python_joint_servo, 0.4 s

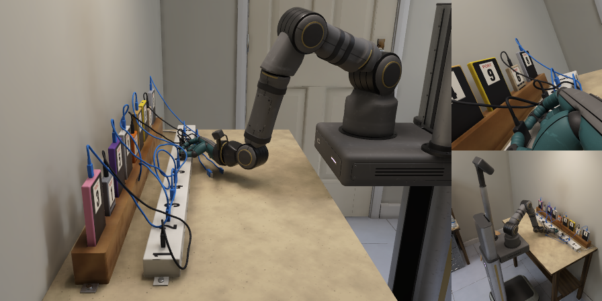R joints -28 59 -11 111 61 -68 68, 562 -8 865, 95 0 -31, 5 -99 15, 5, tips 19 27 91, 15 50 92, 6 38 53. Torso joints 564. Base. Camera 473 1068 1243, -3 -94 -33, -100 3 1
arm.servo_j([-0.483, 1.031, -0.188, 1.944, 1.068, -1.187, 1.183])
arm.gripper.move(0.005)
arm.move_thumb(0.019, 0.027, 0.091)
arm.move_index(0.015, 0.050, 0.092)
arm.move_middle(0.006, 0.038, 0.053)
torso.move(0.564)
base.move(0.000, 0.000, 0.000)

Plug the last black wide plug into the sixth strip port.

arm.servo_j([-0.481, 1.056, -0.183, 1.924, 1.071, -1.187, 1.187])
arm.gripper.move(0.000)
arm.move_thumb(0.017, 0.048, 0.078)
arm.move_index(0.020, 0.030, 0.077)
